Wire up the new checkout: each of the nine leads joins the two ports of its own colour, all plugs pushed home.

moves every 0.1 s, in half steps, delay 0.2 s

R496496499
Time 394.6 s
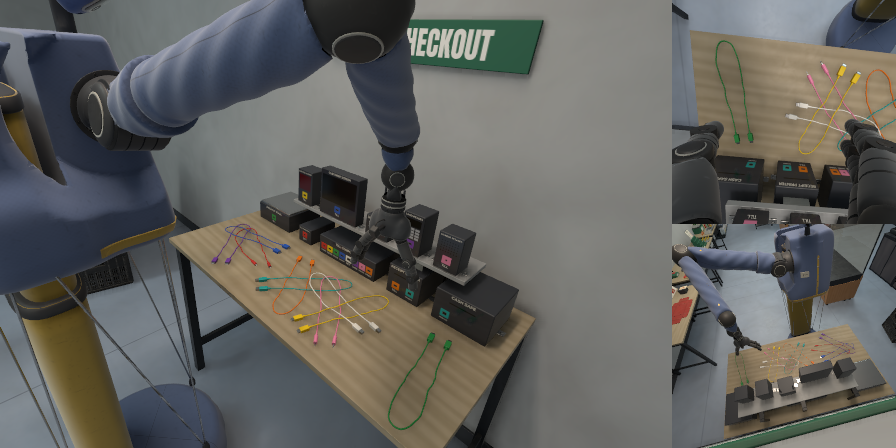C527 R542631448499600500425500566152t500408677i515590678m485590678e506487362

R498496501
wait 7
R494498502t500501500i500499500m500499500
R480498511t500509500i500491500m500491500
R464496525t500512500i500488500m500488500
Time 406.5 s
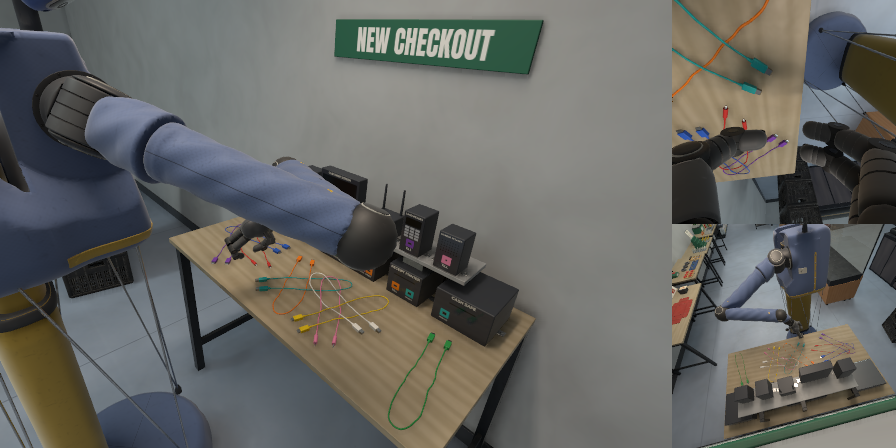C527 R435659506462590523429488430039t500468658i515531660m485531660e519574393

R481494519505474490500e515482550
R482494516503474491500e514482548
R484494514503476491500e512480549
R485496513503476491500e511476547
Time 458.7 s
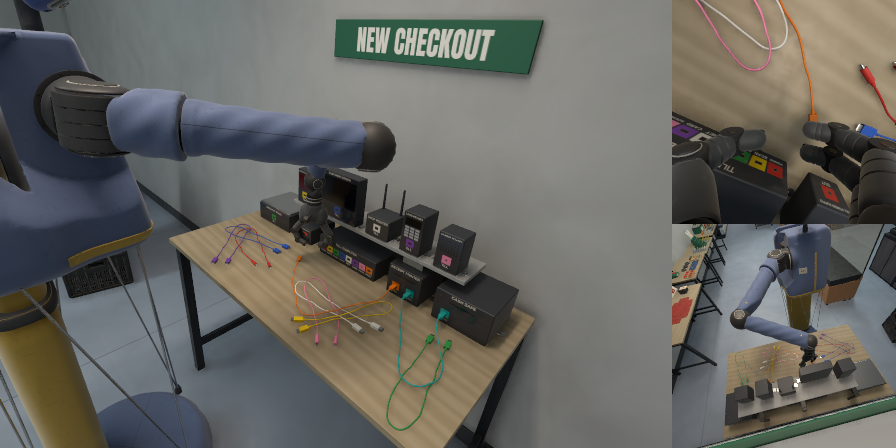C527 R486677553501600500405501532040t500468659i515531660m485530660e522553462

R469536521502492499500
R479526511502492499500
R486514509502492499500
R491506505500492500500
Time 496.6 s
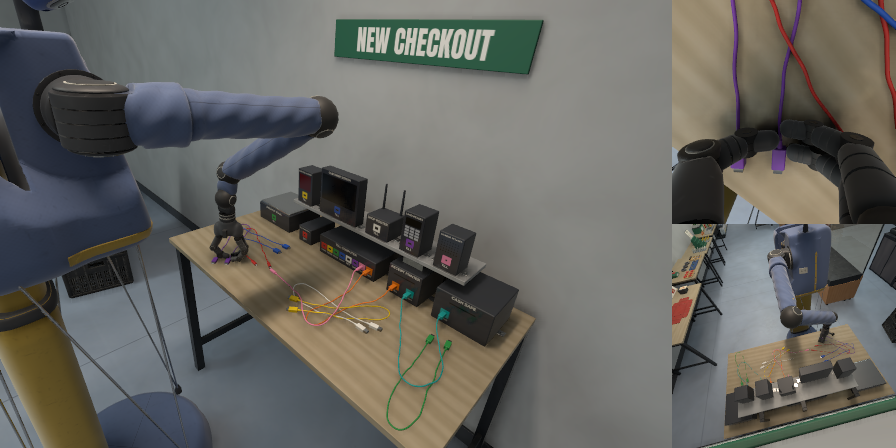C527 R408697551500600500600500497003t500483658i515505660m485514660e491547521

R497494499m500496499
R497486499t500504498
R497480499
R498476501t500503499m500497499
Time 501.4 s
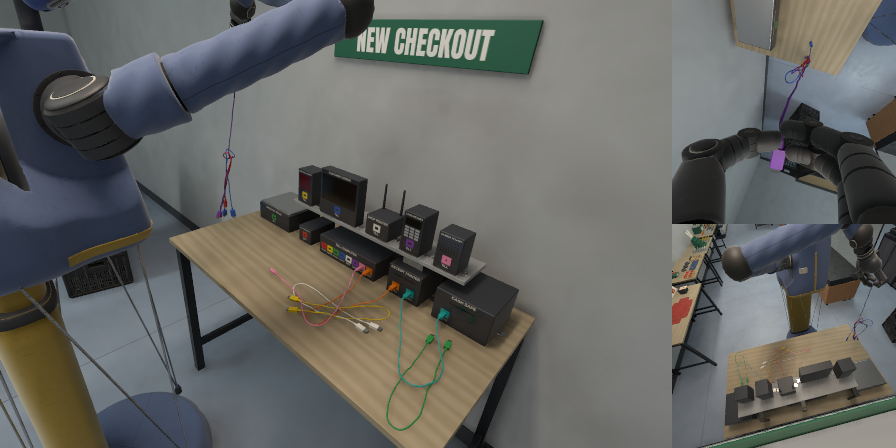C527 R408529594468583545437516424000t500486658i515504660m485512660e505478475

R494464502489534516500
R496466501487534519500
R496470501487532519500
R496476501489530516500
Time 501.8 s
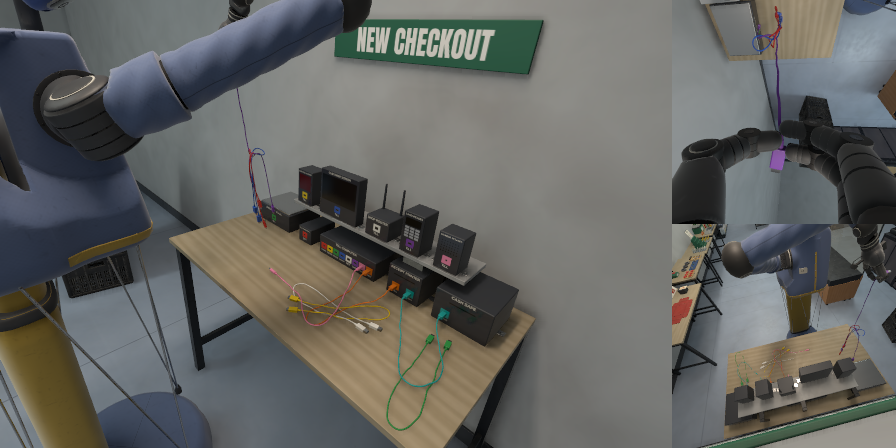C527 R408522595468583545419500442000t500486658i515504660m485512660e503476476

R496484501492518509500
hold
R496498499500502500500
hold
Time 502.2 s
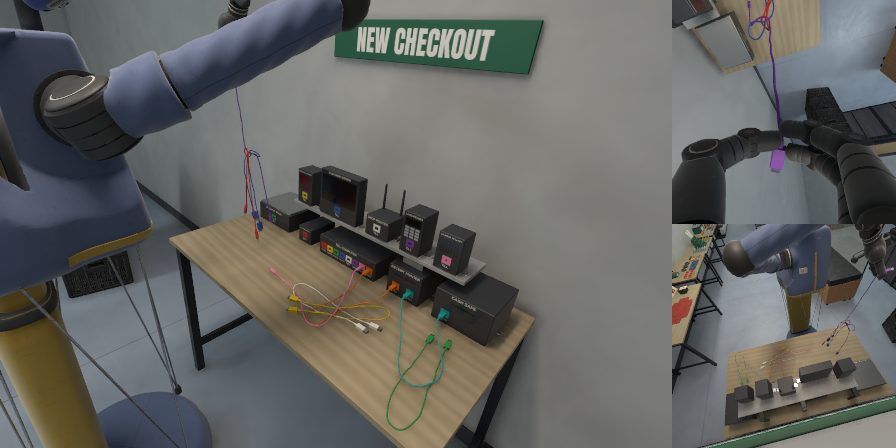C527 R408519595468583545412490454000t500486658i515504660m485512660e503476477

R496498499
hold
hold
hold
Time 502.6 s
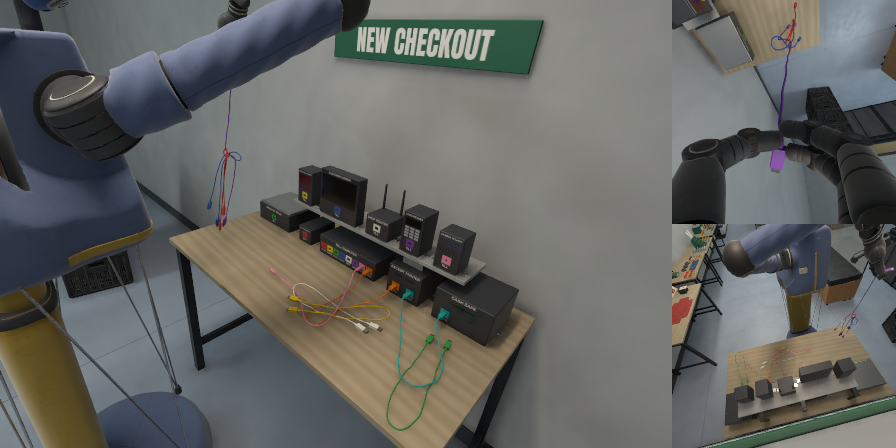C527 R408519595468583545411490455000t500486658i515504660m485512660e503476476

R494498500
hold
hold
hold
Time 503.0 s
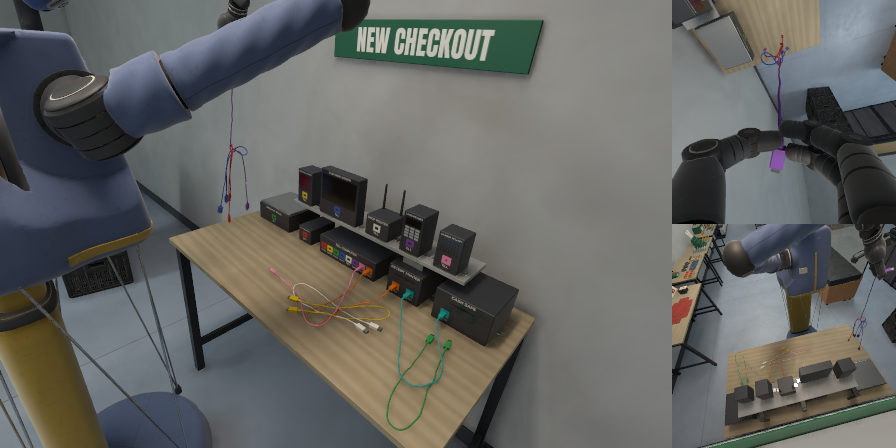C527 R408519595468583545411490455000t500486658i515504660m485512660e503476477

hold
hold
hold
hold
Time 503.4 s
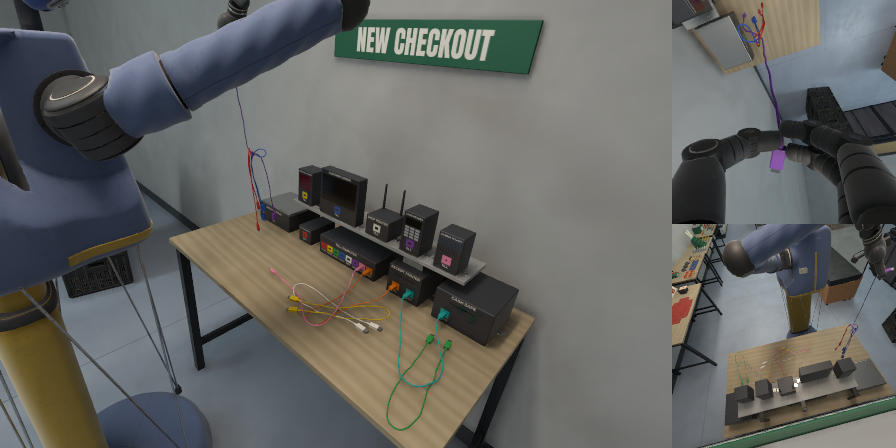C527 R408519595468583545411490455000t500486658i515504660m485512660e503476477

hold
hold
hold
hold
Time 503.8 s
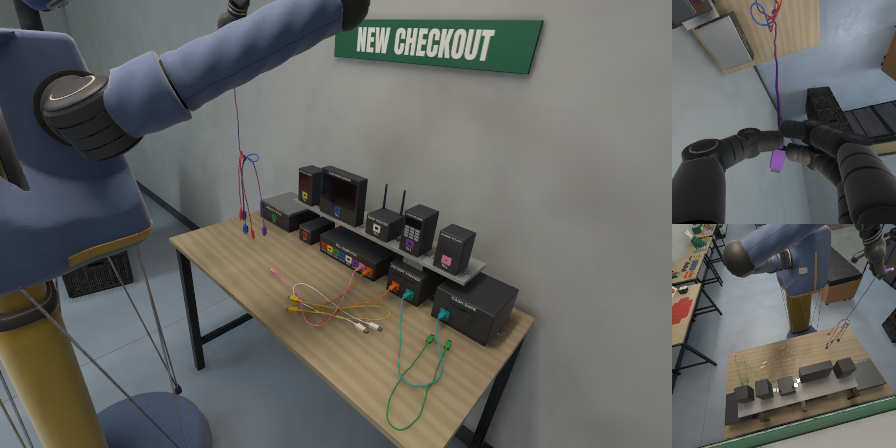C527 R408519595468583545411490455000t500486658i515504660m485512660e503476477

hold
hold
hold
hold
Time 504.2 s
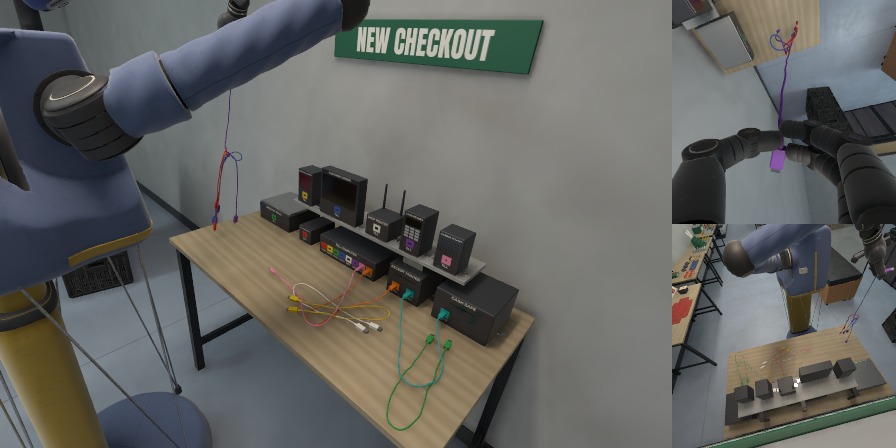C527 R408519595468583545411490455000t500486658i515504660m485512660e503476477

hold
hold
hold
hold
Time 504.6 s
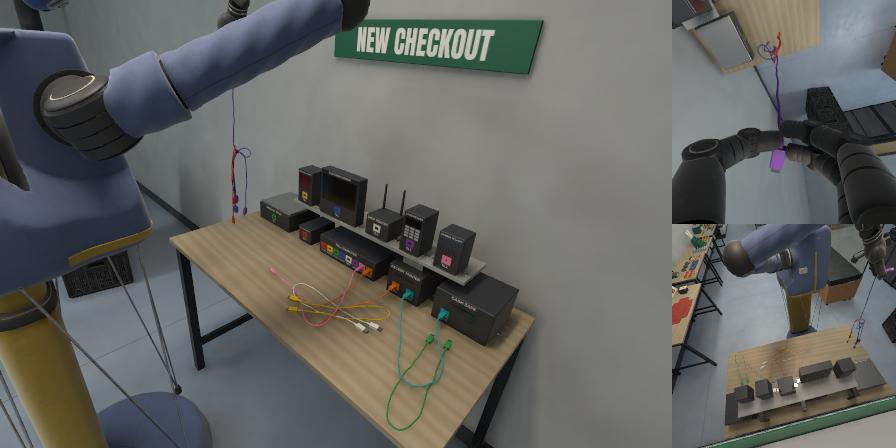C527 R408519595468583545411490455000t500486658i515504660m485512660e503476477

hold
hold
hold
hold
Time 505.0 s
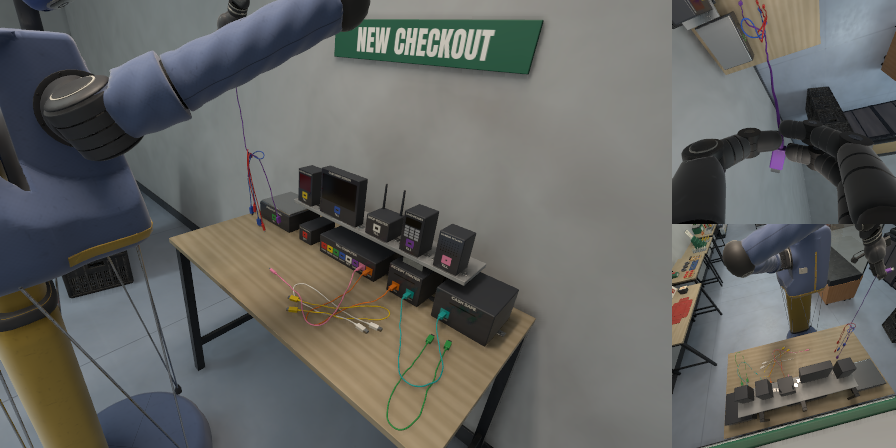C527 R408519595468583545411490455000t500486658i515504660m485512660e503476477

hold
hold
hold
hold
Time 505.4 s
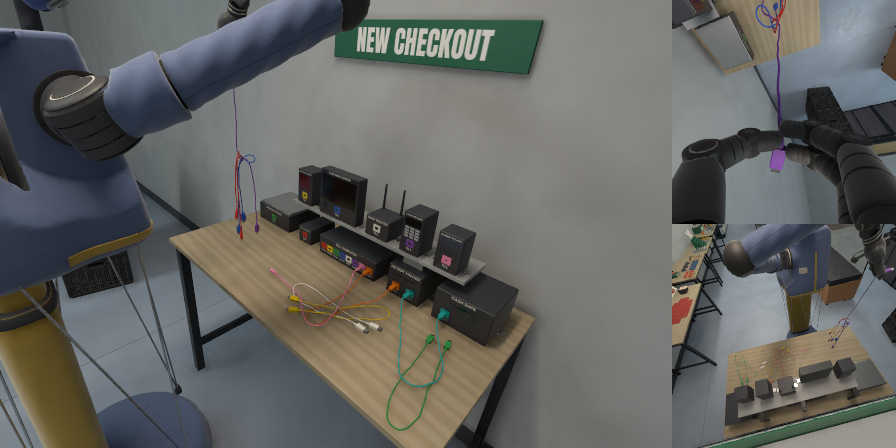C527 R408519595468583545411490455000t500486658i515504660m485512660e503476477

hold
hold
hold
hold
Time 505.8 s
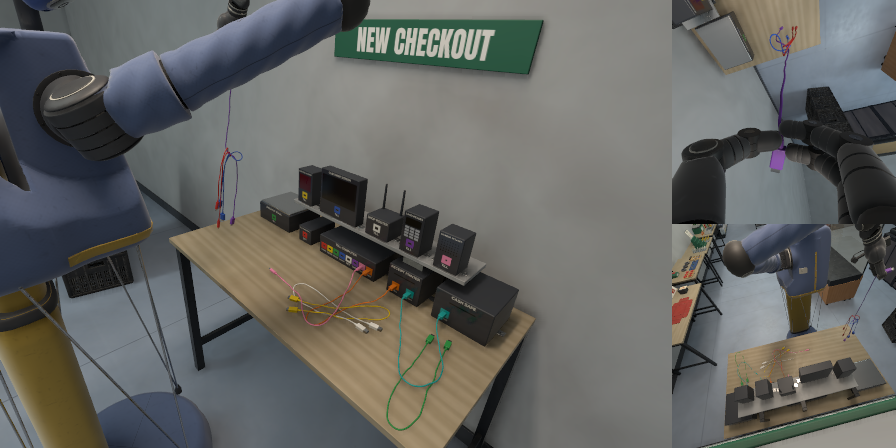C527 R408519595468583545411490455000t500486658i515504660m485512660e503476477

hold
hold
hold
hold
